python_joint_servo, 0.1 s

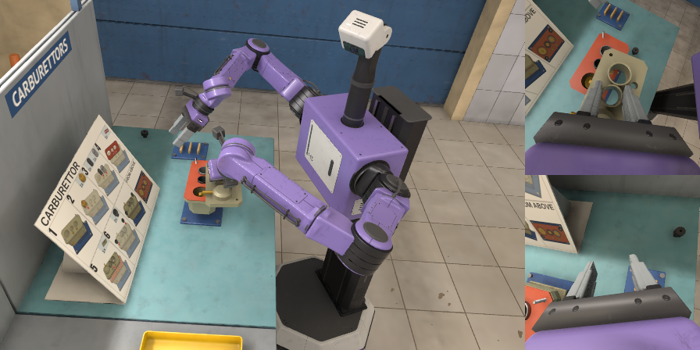R joints 133 70 61 128 49 83 38, 523 -260 116, 64 -2 -77, -3 -100 1, 60. L joints 111 47 90 104 108 81 -61, 461 40 180, -4 -64 -77, -100 7 0, 38. Torso joints 653. Base. Camera 737 890 929, -33 -70 -64, -93 36 8
right.servo_j([2.318, 1.224, 1.061, 2.229, 0.862, 1.442, 0.662])
right.gripper.move(0.060)
left.servo_j([1.935, 0.815, 1.568, 1.808, 1.881, 1.418, -1.059])
left.gripper.move(0.038)
torso.move(0.653)
base.move(0.000, 0.000, 0.000)

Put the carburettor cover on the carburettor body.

right.servo_j([2.318, 1.224, 1.061, 2.231, 0.862, 1.443, 0.663])
left.servo_j([1.908, 0.773, 1.573, 1.795, 1.902, 1.430, -1.143])
left.gripper.move(0.026)
base.move(0.000, 0.000, 0.001)
